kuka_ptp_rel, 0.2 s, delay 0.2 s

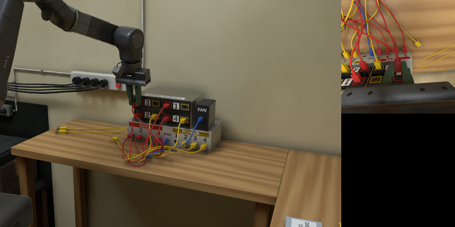R joints 26 36 71 5 62 -19, 562 -300 161, 21 -2 -98, 16 99 2, 16. Torso joints 360. Camera -706 -683 494, 94 19 -27, 20 -98 2

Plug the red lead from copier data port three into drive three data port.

PTP_REL {A1 0.44, A2 2.42, A3 -4.67, A4 0.83, A5 7.18, A6 -0.14}
GRIP(0.0)
